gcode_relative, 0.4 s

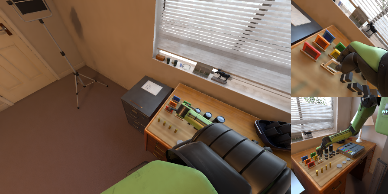R 336 -468 102, -6 -8 -100, 50 -86 4, 0, tips 15 39 124, 23 54 126, 7 54 125, -10 41 58. Base. Head -28 52. Camera 117 -36 812, 54 -29 -79, -47 -88 0

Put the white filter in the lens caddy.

G91 G1 X-17.7 Y23.4 Z20.6 A-0.9 B0.2 C15.4 S0.0
